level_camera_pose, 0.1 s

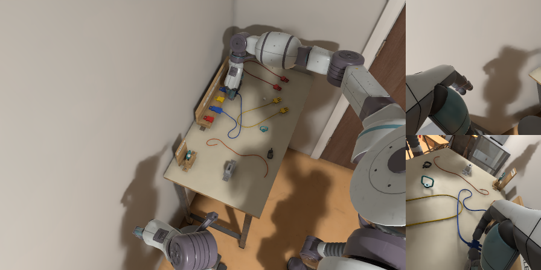R 87 1314 979, 6 100 4, -47 7 -88, 10, tips 24 36 133, 27 77 135, 9 55 78. L -155 1000 221, 0 100 0, 90 0 -44, 119, tips 21 14 152, 30 -130 154, 6 -130 154. Base. Camera 2130, -4 87 50, 100 5 0
R522828495506600504453507412010t500500500i500500500m500500500 L461750305500600500590500456119t500500500i500500500m500500500 B500500500

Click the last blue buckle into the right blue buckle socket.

R521829495506600504453507412000t501510496i501491496
